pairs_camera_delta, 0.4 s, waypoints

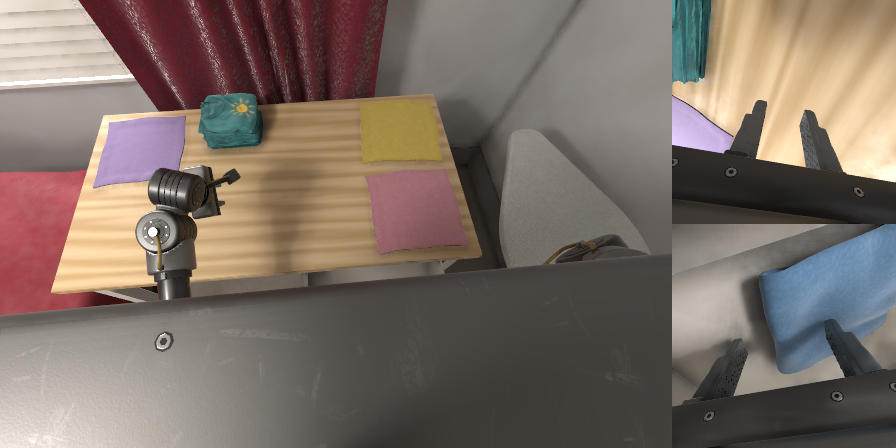R 188 257 866, -22 16 96, -97 0 -23, 80. L -301 -76 751, -5 -7 100, 17 98 7, 35. Base. Camera 1616, 0 -40 -91

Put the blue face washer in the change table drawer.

R: position x=-38 y=-41 z=-103 rotation rx=-0.1 ry=+0.6 rz=-0.2 | base forward=+0 left=+0 turn_left=+0.0
